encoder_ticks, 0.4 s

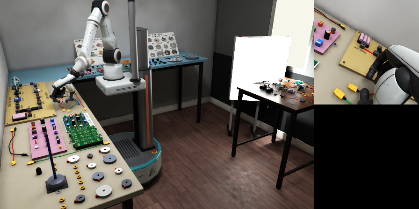R joints -42 9 137 97 -33 -39, 488 256 898, 11 5 -99, 99 -11 11, 14, tips 24 42 155, 24 92 156, 9 61 105, -14 57 94, -30 56 84. Torso joints 529. Base. Camera 618 1889 1516, -41 -83 -39, -89 45 -2
1573,2152,3611,3149,1673,1601,14,24,42,155,24,92,156,9,61,105,-14,57,94,-30,56,84,529,0,0,2048

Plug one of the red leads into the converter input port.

1548,2229,3574,3160,1632,1622,13,24,42,155,24,91,156,9,62,105,-14,57,94,-30,56,84,529,0,0,2048
